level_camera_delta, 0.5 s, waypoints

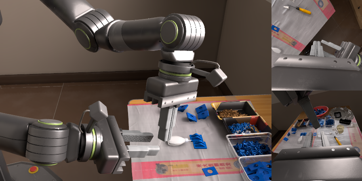R 28 410 434, 88 34 34, 31 13 -94, 26. L 61 390 443, -12 95 -28, -72 -28 -64, 0. Camera 1360, 0 54 84, 100 0 0

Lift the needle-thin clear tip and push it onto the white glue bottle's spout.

R500499501 L500500500500500500503
